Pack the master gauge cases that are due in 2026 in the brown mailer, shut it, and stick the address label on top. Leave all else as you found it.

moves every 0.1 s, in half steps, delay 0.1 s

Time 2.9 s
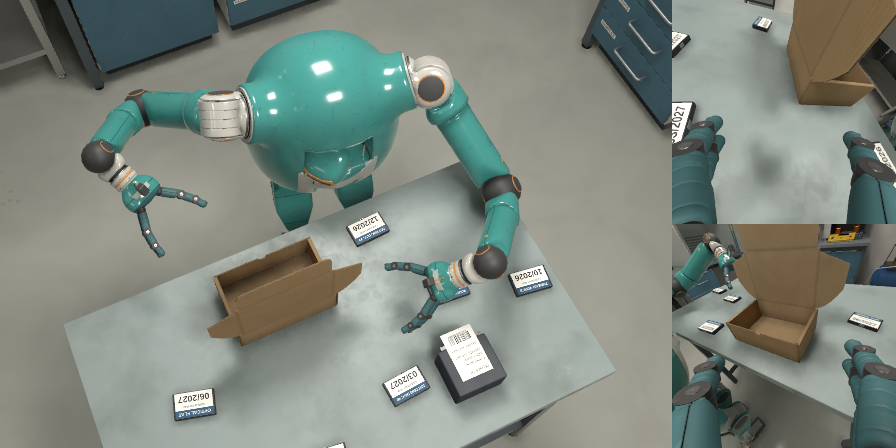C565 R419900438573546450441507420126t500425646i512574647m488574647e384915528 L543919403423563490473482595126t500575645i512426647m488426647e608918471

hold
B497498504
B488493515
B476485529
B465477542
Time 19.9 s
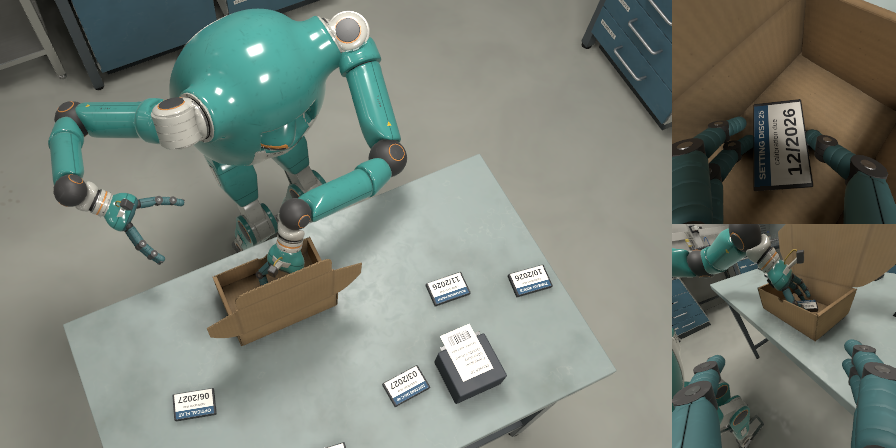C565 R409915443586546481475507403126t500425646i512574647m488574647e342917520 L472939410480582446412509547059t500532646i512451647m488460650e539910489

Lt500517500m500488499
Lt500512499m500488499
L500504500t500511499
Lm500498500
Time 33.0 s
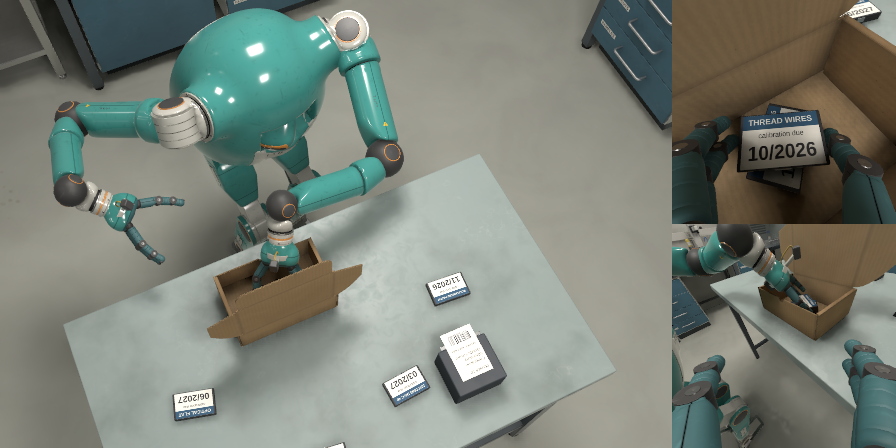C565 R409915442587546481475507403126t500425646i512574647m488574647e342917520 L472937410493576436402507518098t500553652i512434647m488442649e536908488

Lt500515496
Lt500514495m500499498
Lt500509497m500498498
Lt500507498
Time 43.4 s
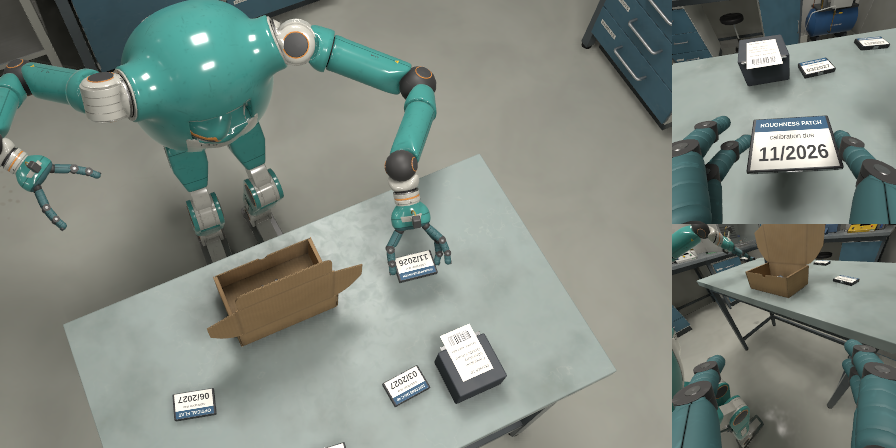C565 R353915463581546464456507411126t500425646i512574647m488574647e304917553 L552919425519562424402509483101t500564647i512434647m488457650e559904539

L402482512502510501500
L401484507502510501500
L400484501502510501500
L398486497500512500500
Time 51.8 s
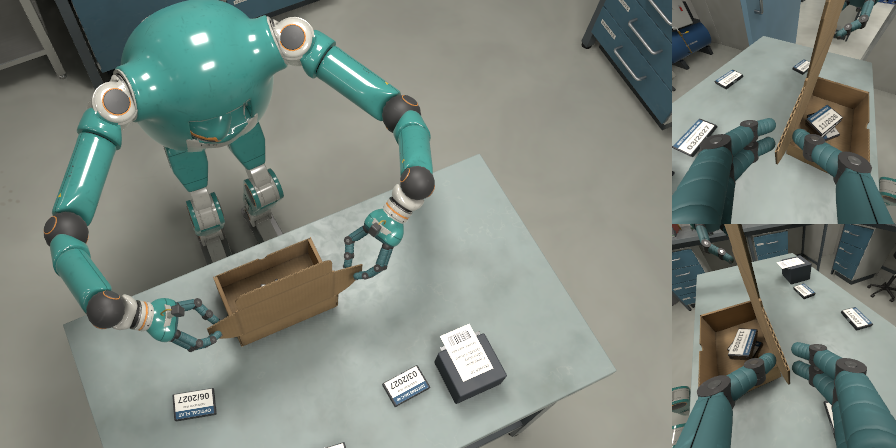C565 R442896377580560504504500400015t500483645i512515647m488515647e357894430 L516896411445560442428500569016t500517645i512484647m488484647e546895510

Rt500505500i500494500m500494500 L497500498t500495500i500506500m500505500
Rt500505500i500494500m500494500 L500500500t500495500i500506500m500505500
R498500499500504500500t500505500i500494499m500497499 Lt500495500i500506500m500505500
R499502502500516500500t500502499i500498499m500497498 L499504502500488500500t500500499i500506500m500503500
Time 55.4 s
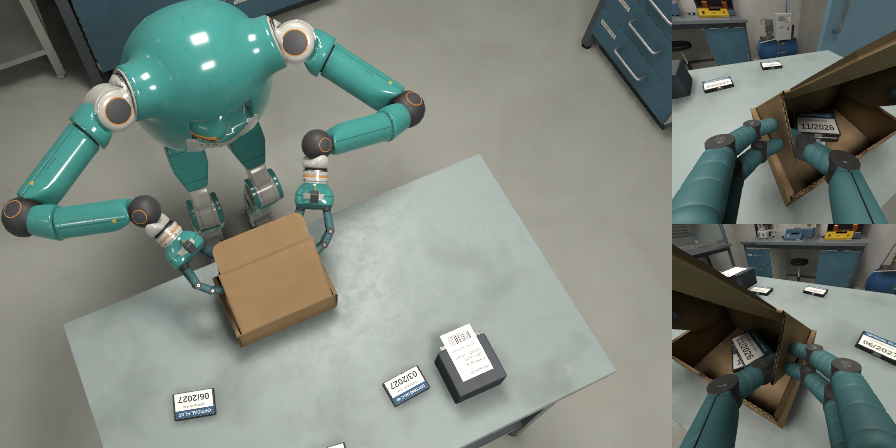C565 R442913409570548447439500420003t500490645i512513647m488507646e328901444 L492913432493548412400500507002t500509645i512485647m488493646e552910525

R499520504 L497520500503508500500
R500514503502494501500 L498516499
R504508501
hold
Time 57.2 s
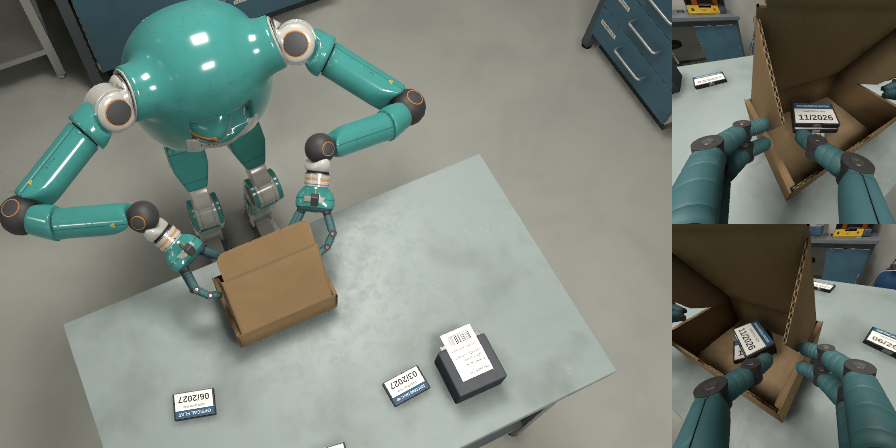C565 R442918410572548450443500418026t500479646i512524647m488521647e326902446 L491917432490549413401500512026t500521645i512477647m488478647e552912528

R475486511 L508486526i500503500
R460478518i500498499 L513478544500502500500i500502500
R451476519500496500500 L517476552500506500500i500501500
R449480512500490500500 L527476547500510500500
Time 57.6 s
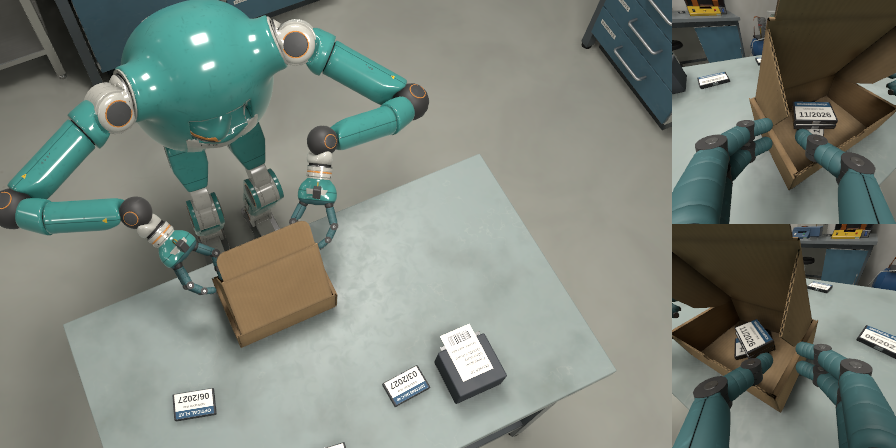C565 R437915412572548450443500418024t500479646i512521647m488521647e321897449 L493914438489549413401500512024t500521645i512480647m488480647e555910532

R448486499502482501500e452386559 L540478537502518501500
R456488475507482500500 L543468526503520502500
R477484443516492499500 L532442511504514505500
R497484423522498501500 L520420497505508506500
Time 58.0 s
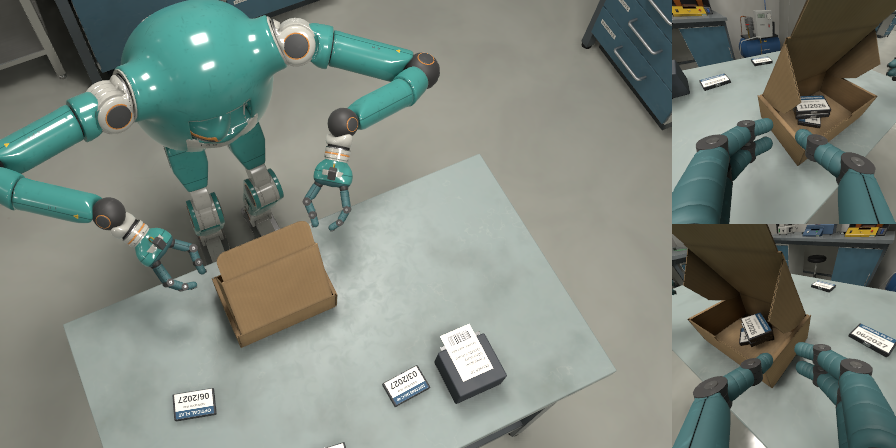C565 R426911411577550459452502412024t500479646i512520646m488521647e311876460 L500909446479549416403499523024t500521645i512480647m488480647e562899549

R519490417526496502500 L509408484508506506500
R538496414525496503500 L504402478508504506500
R555500414522494504500 L498400469509504509500
R564504416522494504500 L491402461509506509500
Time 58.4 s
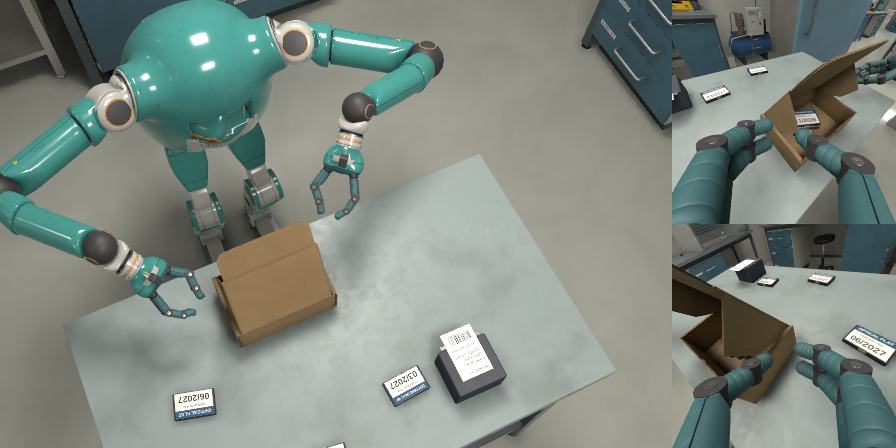C565 R429909393577557470454517413024t500479646i512520646m488521647e321889448 L503889444473552419404494528024t500521645i512480647m488480647e562888545

R568514421521494505500 L478412449511508508500
R570522428521492508500 L463424438511508508500
R577534442523492509500 L445448433512506507500
R584544460522494511500 L429472431511506505500
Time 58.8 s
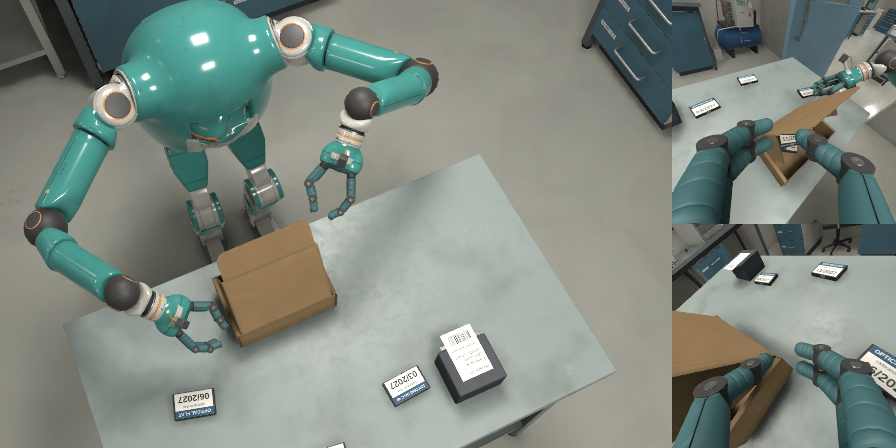C565 R444912376576564486459530414024t500479646i512520646m488521647e348897433 L498869433465557425407485532024t500521645i512480647m488480647e555880525

R581554487521496513500 L421492432509506504500
R578556512519496514500 L416504436509504504500
R565544523516498512500 L413512439508504506500
R549524524511500508500 L415518440506504505500
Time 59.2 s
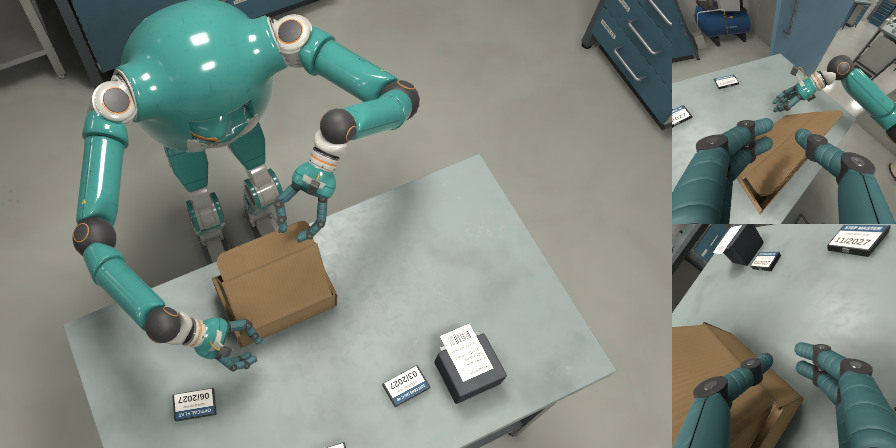C565 R462922373570572501460540418024t500479646i512520646m488521647e375897429 L481866418460562432409479535024t500521645i512480647m488480647e541875505

R528512516505500506500 L432520448506504502500
L451520459506504502500
L473514476
hold
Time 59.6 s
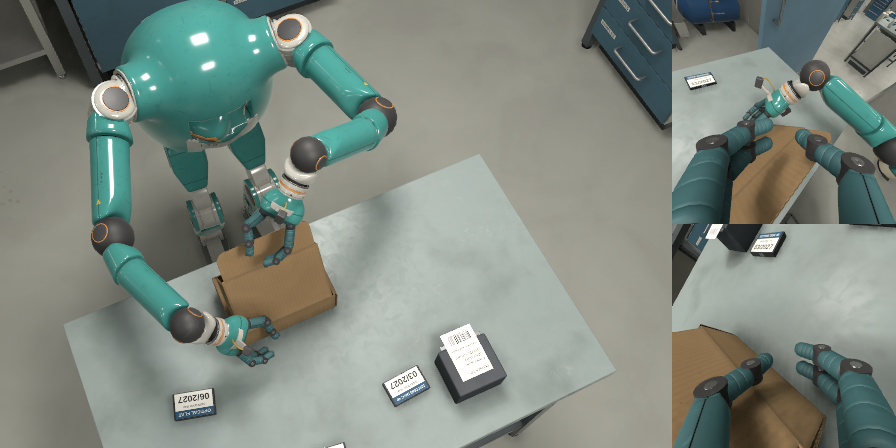C565 R469926377566575506459543420024t500479646i512520646m488521647e382896429 L465870407456565438411474537024t500521645i512480647m488480647e529874493

R500500500
hold
hold
hold
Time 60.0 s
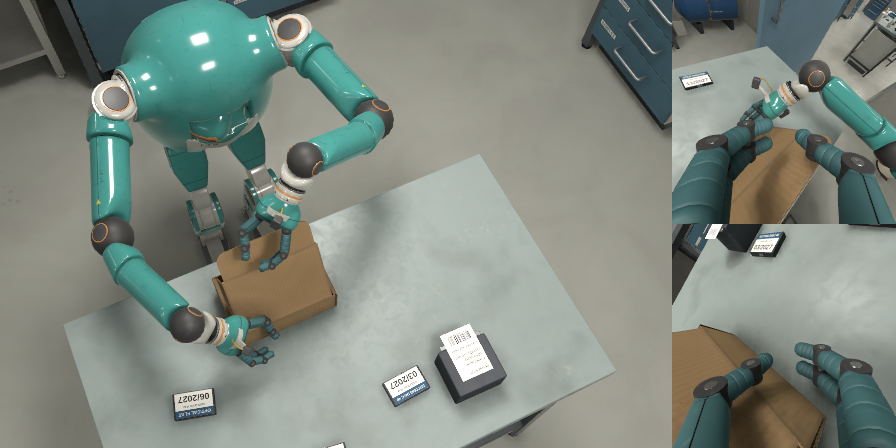C565 R469926377566575505458543420024t500479646i512520646m488521647e382896429 L464871406456564438411474537024t500521645i512480647m488480647e528874493

R507502508t500505500i500496500m500495500 L490520517498504496500t500495500i500505500m500505500
R515506513 L480540537493508492500
R520508520t500505500m500495500e497502500 L476552549493510490500t500495500i500505500m500505500
R520508520t500505500i500496500m500495500 L473558554492512487500t500495500i500505500m500505500
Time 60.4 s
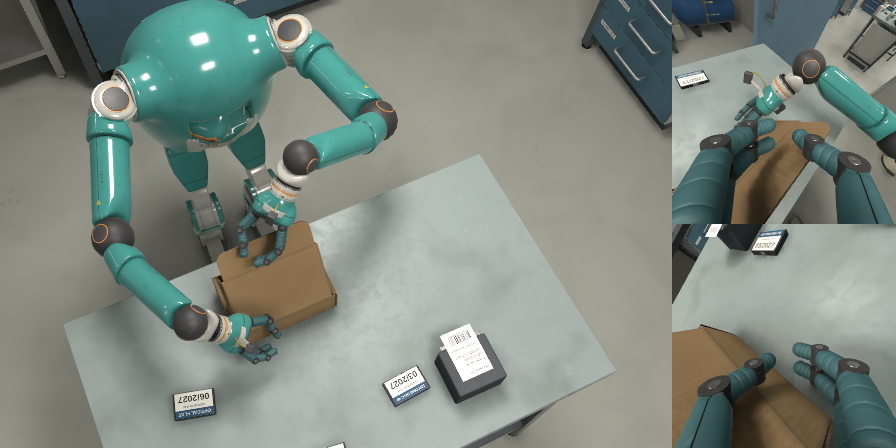C565 R471927379566575505458543420017t500483646i512517646m488517647e382897429 L462877411456564437411479541016t500517645i512484647m488484647e530877494

R514504518t500505500i500496500m500495500 L469562556492514487500t500495500i500505500m500505500
R509504514t500505500i500496500m500495500 L468564554491516486500t500495500i500505500m500505500
R503502510t500505500i500496500m500494500 L473568550487518483500t500495500i500505500m500506500
R499500509t500505500i500496500m500494500 L477574545487520481500t500495500i500505500m500506500
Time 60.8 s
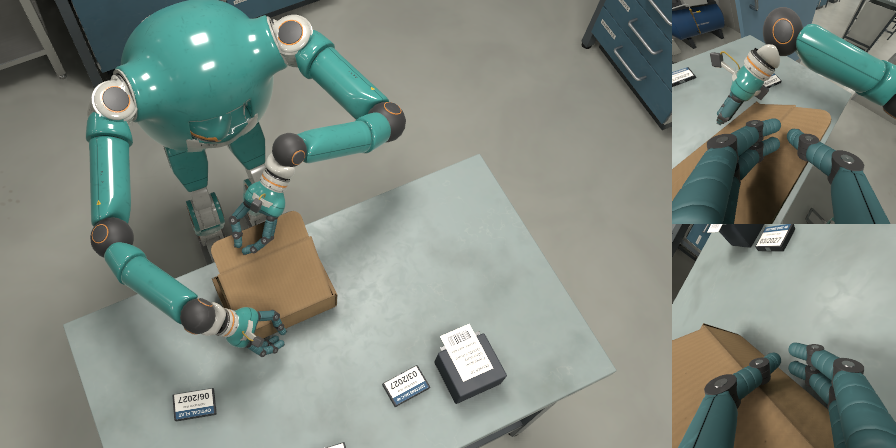C565 R474928383566575505458543420006t500489646i512513646m488512647e382898429 L455890424456564437415492552005t500511645i512489647m488489647e536884498

R497500508t500505500i500496501m500494500 L480576540487522478500t500495500i500505500m500506500
R497500508t500504500i500496501m500495500 L481578536485524477500t500499500i500501500m500502500
R495500506i500495500 L484582528485522477500t500496498i500504498m500505498
R497500508t500502499i500498499m500498499 L487584521483522475500t500493497i500506498m500508497
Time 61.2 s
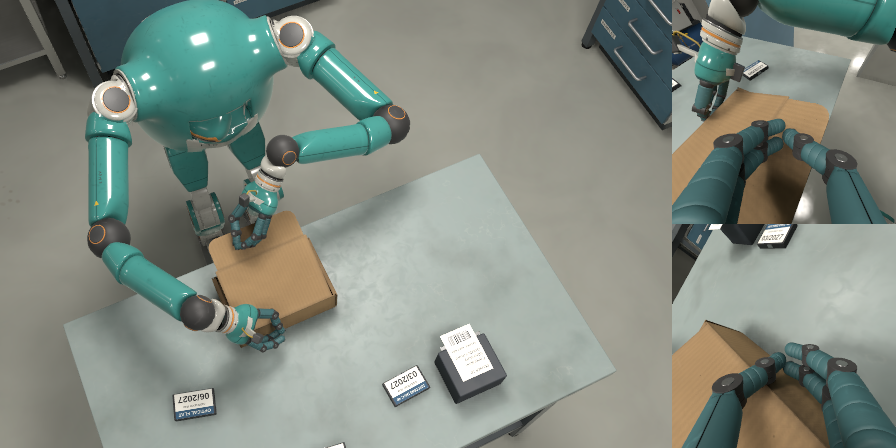C565 R474928384566575505458543420000t500494646i512509647m488506647e380899429 L451907432456564437425513565000t500507645i512493647m488492648e539892502

Rt500505498i500496498m500496498 L489576515483520475500t500491496i500507497m500509496
Rt500507497i500496498m500494497 L495562511484520474500t500493497m500507497
R500500500t500509496i500494498m500493497 L496546505483518473500t500497499i500503499m500504498
Rt500502499i500499500m500497499 L499540502483518473500t500500501i500501500m500502499
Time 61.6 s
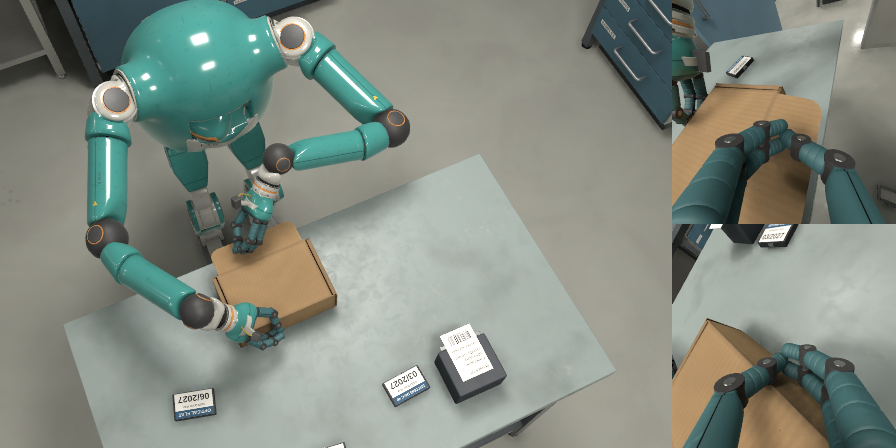C565 R474928385566575505458543420000t500496645i512506646m488504646e379899429 L449922435459563434440536572000t500503644i512496646m488495646e540899504

L502544497484516471500
L504542491484514471500
L508540486484514471500t500499499
L511540481486512472500
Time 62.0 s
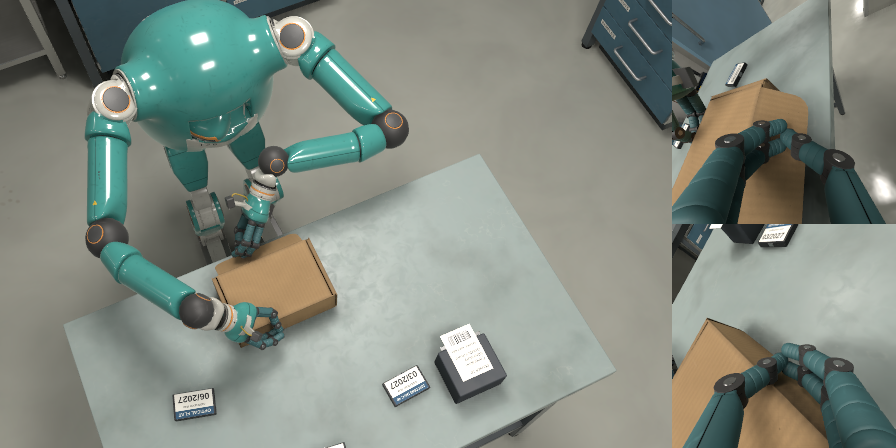C565 R473928385566575505458543420000t500496645i512506646m488504647e379899429 L449928435463561430460557571000t500505645i512495646m488496645e540900503

L514536478488508476500
L515536479491506481500
L510526490497508488500m500498503
L505520504503512490500
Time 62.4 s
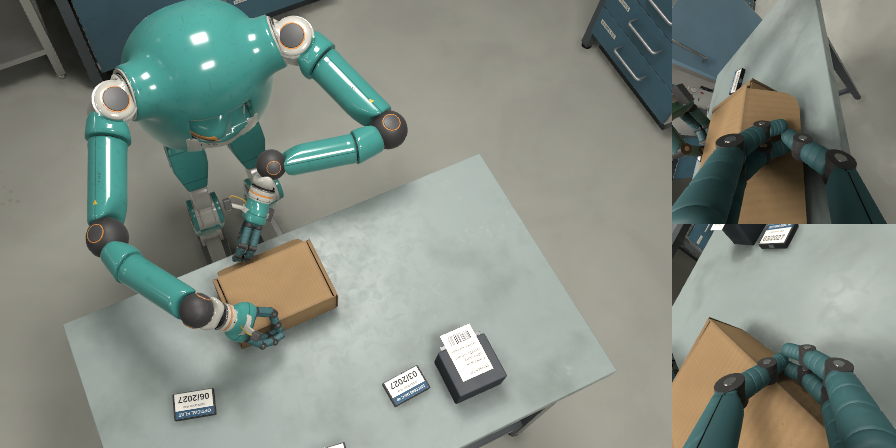C565 R473927385567574505458543420000t500496645i512506646m488504647e379899429 L449931434466559427476570567000t500506645i512496646m488499642e539900503

Rt500503499i500498499 L498512516505520489500
R500504500500500500500t500502499i500499499 L492502529504526488500
L486490537501530488500m500500501e514456508
L483478540501532488500
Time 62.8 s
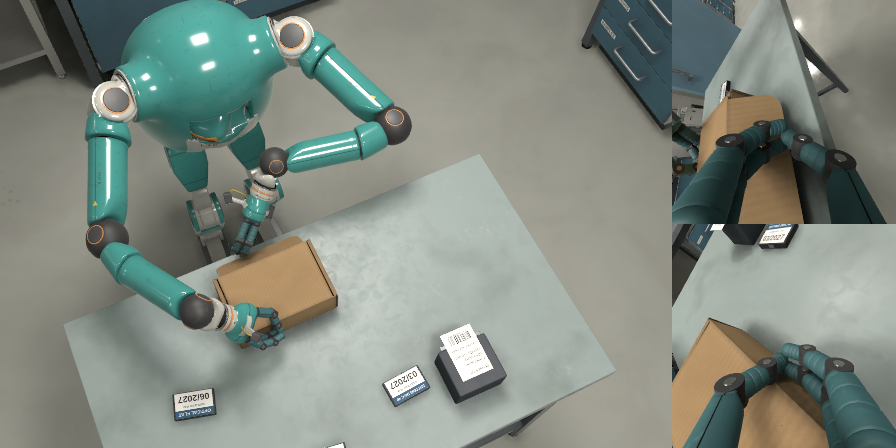C565 R474928385567574505459543420000t500496645i512506646m488504647e379899429 L447932440460564434494570571000t500505645i512496646m488497645e541896504

L488466536503530490500
L494458532504526491500
L497454528503520492500
L498458523502516494500
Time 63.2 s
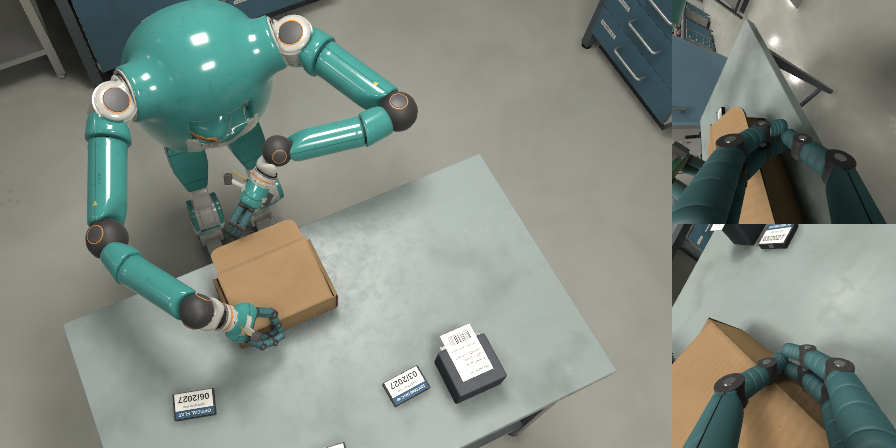C565 R474927385567574505459543420000t500496645i512506646m488504647e379899429 L445925448452568444515569571000t500505645i512496646m488497645e543884506

L499476514
L500492503501502498500
hold
hold
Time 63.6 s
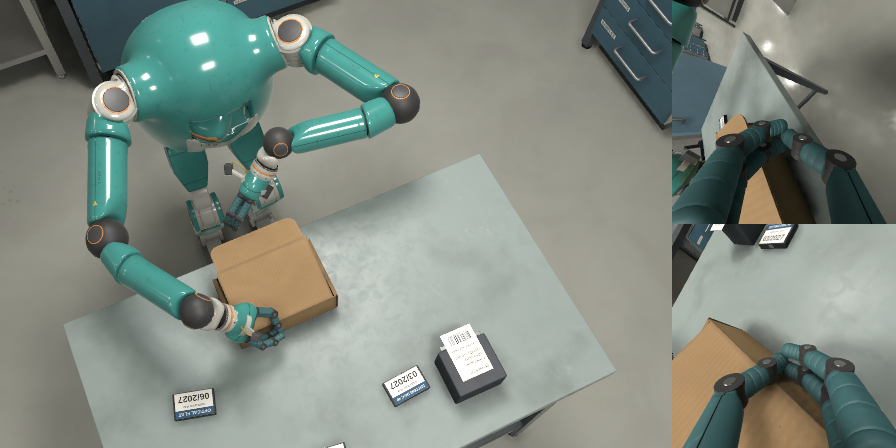C565 R474928385567574505458543420000t500496645i512506646m488504647e379899429 L445920450451570448520568571000t500505645i512496646m488497645e544878507

hold
hold
L506508495498502499500
L511512488497504498500
L512508484498504499500
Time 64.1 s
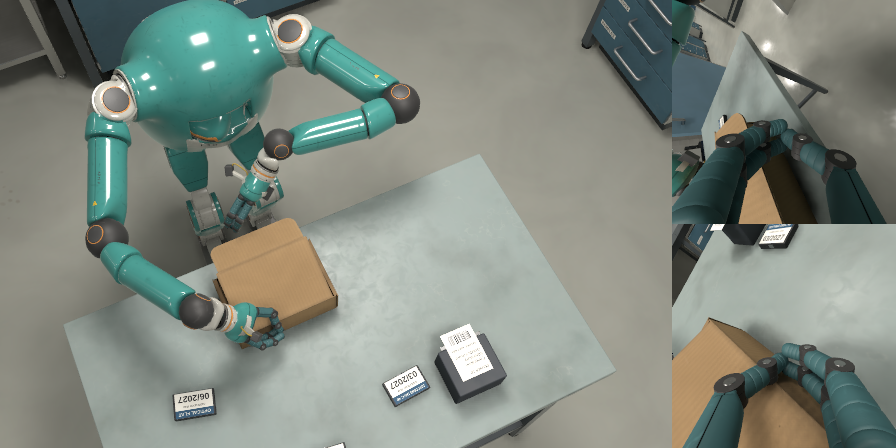C565 R474927385567574505458543420000t500496645i512506646m488504647e379899429 L446921450451569448521568570000t500505645i512496646m488497645e544878507

L510504483
L510500480500498500500
L511500478500496500500
L513498472500492500500
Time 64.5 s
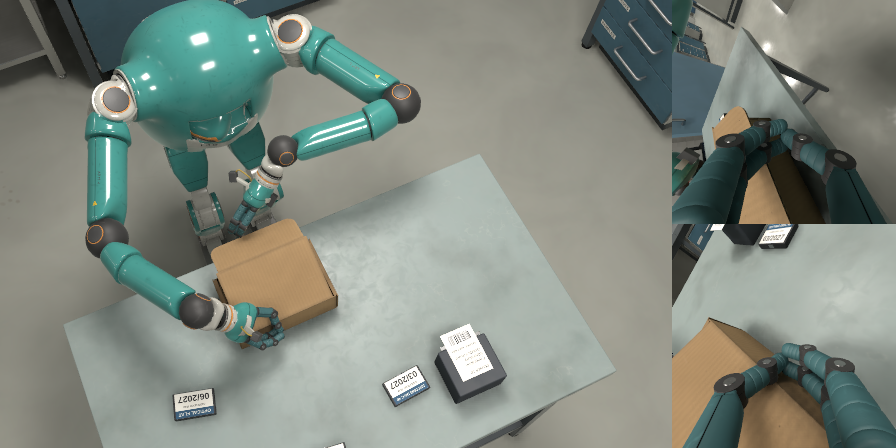C565 R473927385567574505458543420000t500496645i512506646m488504647e379899429 L448922446451569448522568570000t500505645i512496646m488498645e545879508

L514498468502492501500
L515496466502492501500
L516494465500492500500
L517494463500490500500
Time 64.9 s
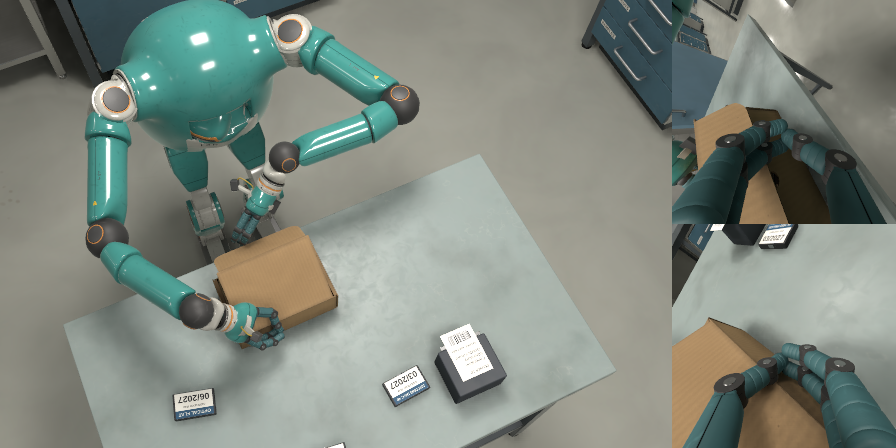C565 R474927385567574505458543420000t500496645i512506646m488504647e379899429 L450921440453569446518568571000t500506645i512496646m488499645e544879507

L517496463502490501500
L519496464502492501500t500498499
L518496466500492500500
L514498468500492500500e493494492
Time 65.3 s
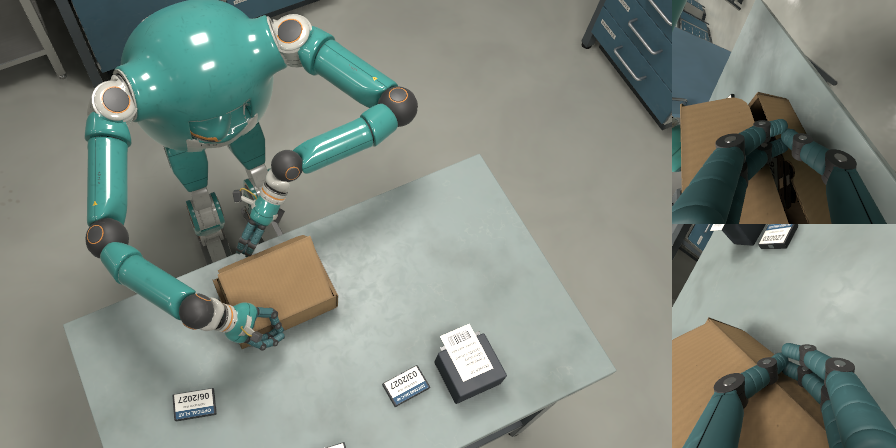C565 R474928385567574505458543420000t500496645i512506646m488504647e379899429 L454920432456570443513568573000t500506645i512496646m488498645e543879505

L511500471499492502500e495496494
L507500483493484502500m500498500
L503502492489478505500t500498499m500498501
L500504497486476505500
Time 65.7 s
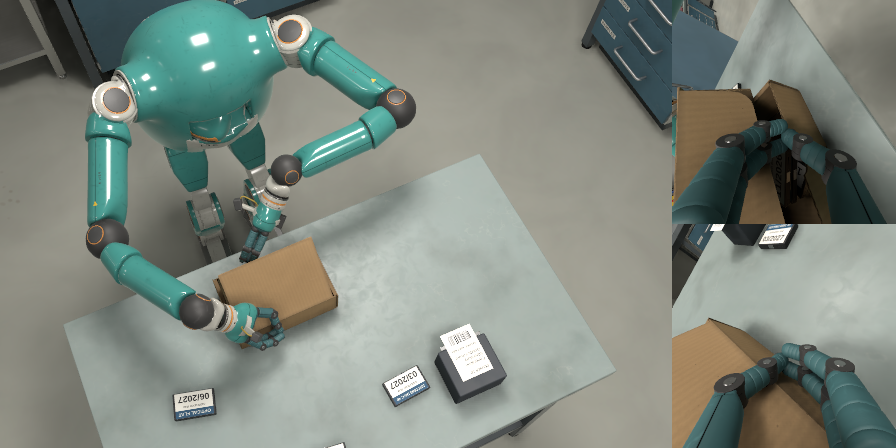C565 R474927385567574505458543420000t500496645i512506646m488504647e379899429 L455920428461567437506570571000t500506645i512496646m488498645e542879504

L500508497484474505500
L498512499484476505500
L498514499486478505500
L498514499493486502500
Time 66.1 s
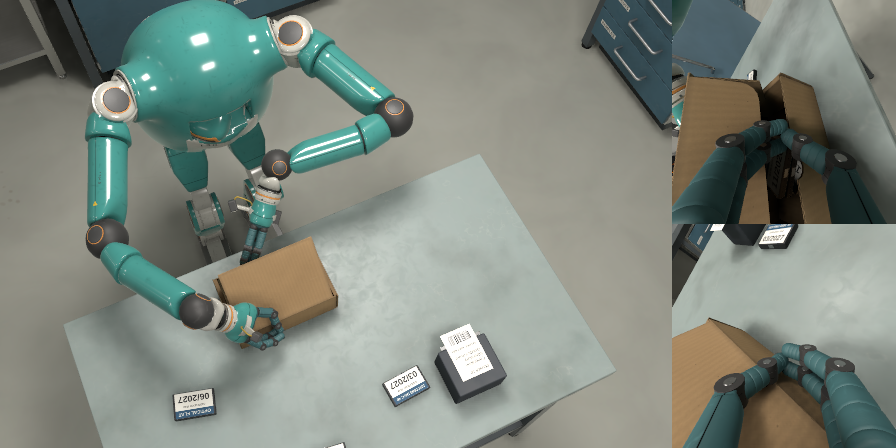C565 R474927385567574505458543420000t500496645i512506646m488504647e379899429 L455922427471558424491578562000t500505644i512496646m488497646e541886503

R499504502 L500516497t500497498i500503498m500502499
Lt500495498i500506498m500505498
Lt500495498
hold
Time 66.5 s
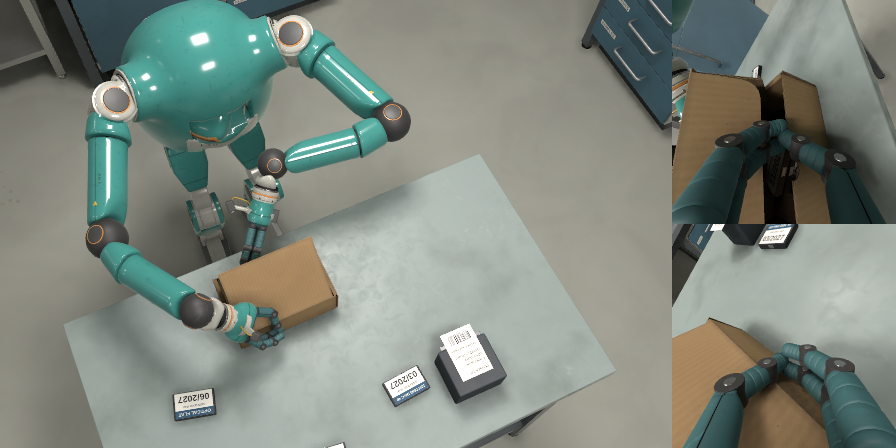C565 R474927385567574505458543420000t500496645i512506646m488504647e379899429 L455923427473556421488579560000t500502643i512496646m488496646e539889502

hold
R502462487500498497500 L502510497
R503424480498496496500
R492412507495498494500
R476428542491502491500
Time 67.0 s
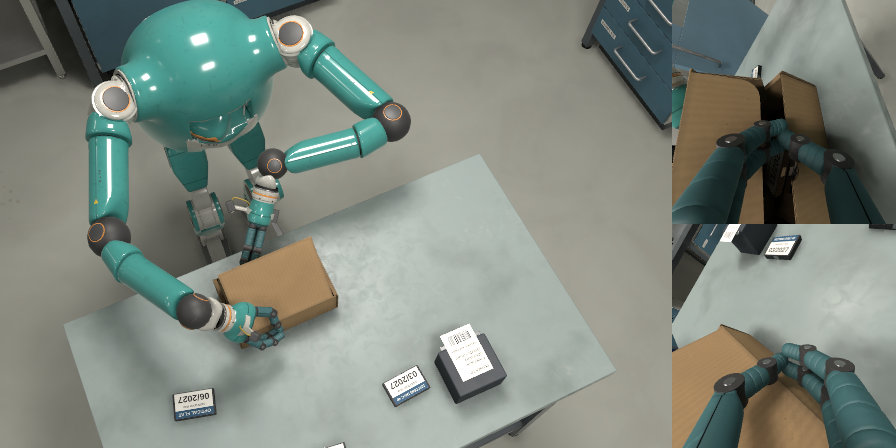C565 R474919383568573506460543419000t500496645i512506646m488504647e381895429 L455923427474556421488579560000t500502643i512496646m488496646e540889502

R465444561490504490500e410494501
R466456567491502491500
R474476560493500492500
R479498549496500495500
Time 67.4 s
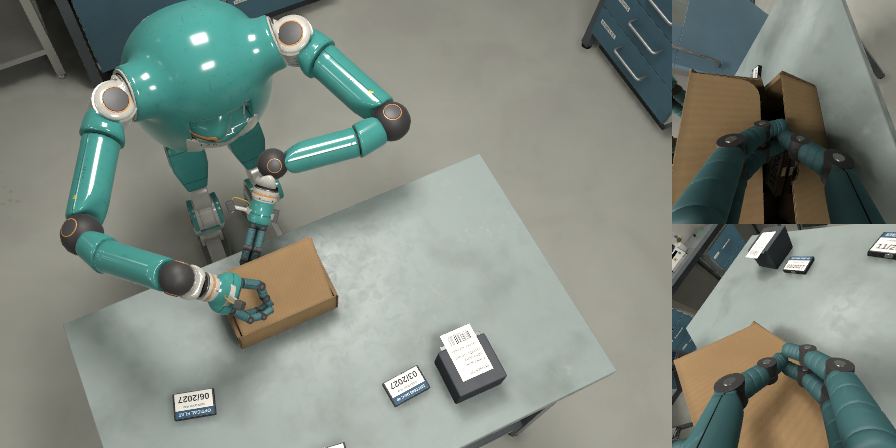C565 R468905395573569499461540417000t500496645i512506646m488504647e365893429 L455923427474556421488579560000t500502643i512496646m488496646e540889502

R483512537
R487522525
R493524517
R493524512
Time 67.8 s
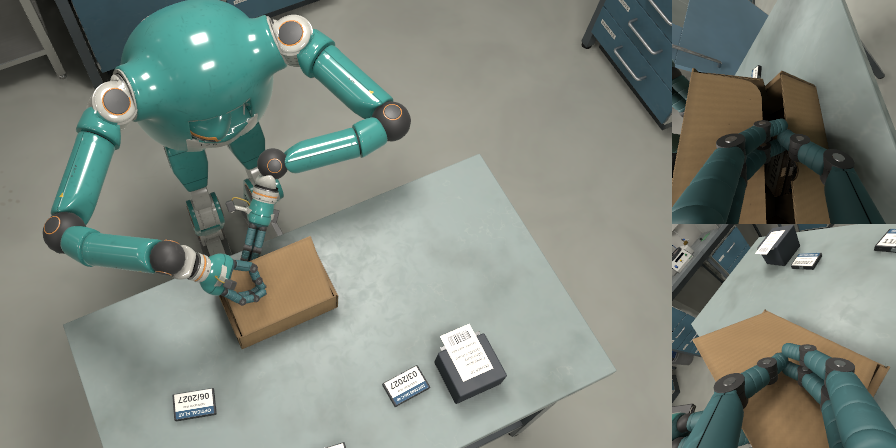C565 R464907404574567498462539416000t500496645i512506646m488504647e356895431 L455923427473556421488579560000t500502643i512496646m488497645e540889502

R495522511
R495526511 L502506497
R494532515 L500498500501502498500
R493540517 L498490506501504498500t500500501i500503499m500501500
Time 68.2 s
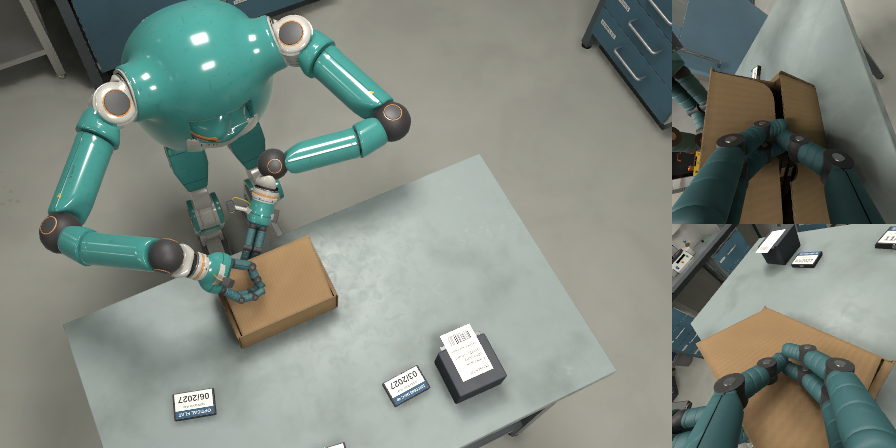C565 R463909405576565497463539416000t500496645i512506646m488504646e353896432 L455923428473556422487579560000t500501642i512496646m488498645e540889502

R495546516504498505500 L496484509502508497500
R497552515 L495480511504512498500
R498560513t500503499m500503503 L492478514504516498500i500503498
R496566512m500506504 L490476517502520497500t500496499i500504498m500498500
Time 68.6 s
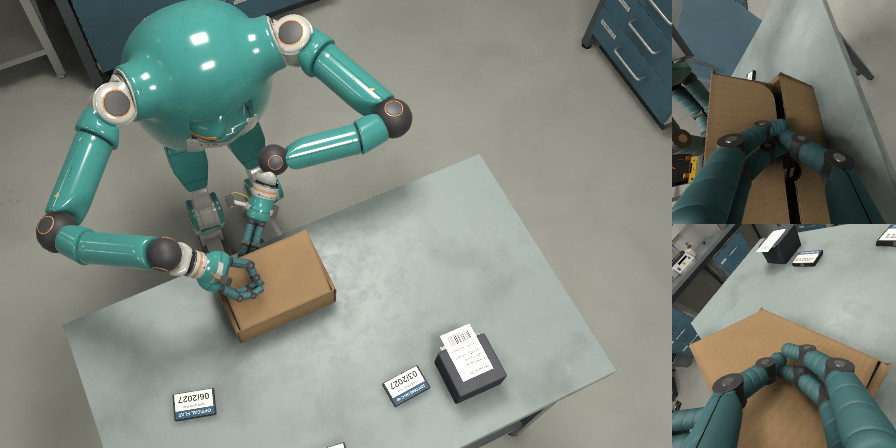C565 R462911407577564496463539416000t500494645i512505646m488496641e351898433 L453922431470559425491577564000t500504644i512496646m488502644e541887503

R498570513t500504498m500509506 L489474515504520495500m500497501
R499572512 L490474510502520494500
R500572510t500505498m500515509 L491474506500518497500
R501574508 L496474499498512499500t500496499i500501500m500492503
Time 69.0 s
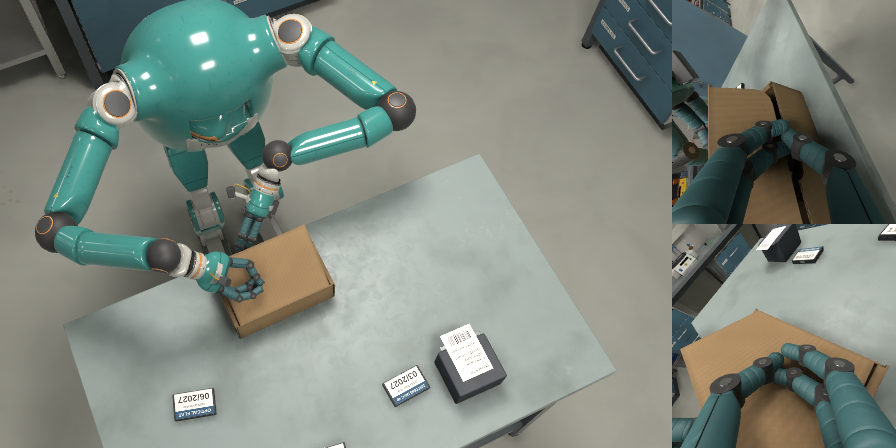C565 R462913407577564497463540416000t500491646i512505646m488489636e350899433 L451921436462564433502573569000t500506645i512497646m488506643e542882505

Rt500505498 L501472491
Rm500517510 L505474486494504498500
Rt500504499
Rm500518510 L505474484t500497499i500499500m500488504
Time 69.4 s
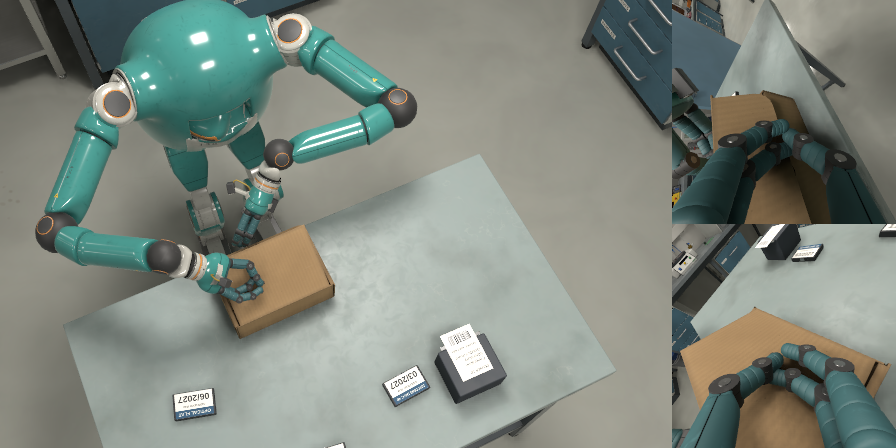C565 R462914407577564497463541416000t500491646i512505646m488487634e350900433 L450921439458565437506571570000t500507646i512497646m488508642e543881505

Lt500498499
Rt500504499 Lm500487504
Rt500503500m500519511 Li500501500
R499564509m500519511 Lt500496499
hold
Rm500519511 Lt500497499
Rt500502500m500520510 Lm500486505
Lt500498499
Lm500485505
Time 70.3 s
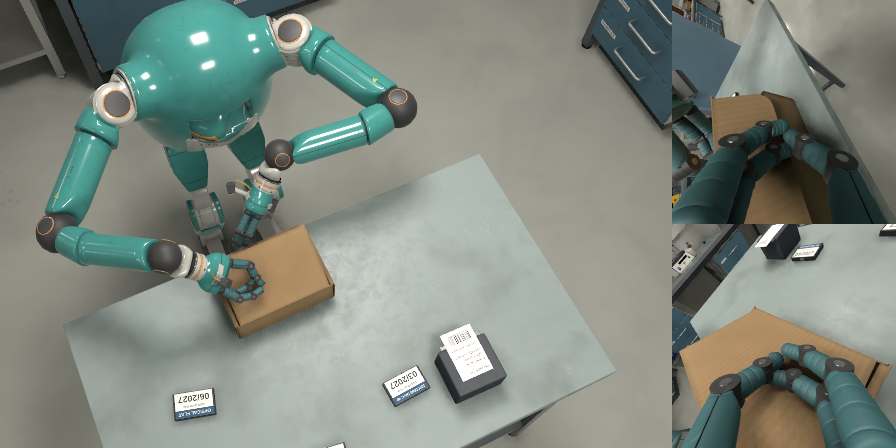C565 R462914407577564497463540416000t500491646i512505646m488488633e350900433 L450921438458565437506571570000t500508646i512497646m488509641e543881505

Li500501499
R497562508
R497552508 L506476485t500498499
R499538509501496508500 Lm500484505
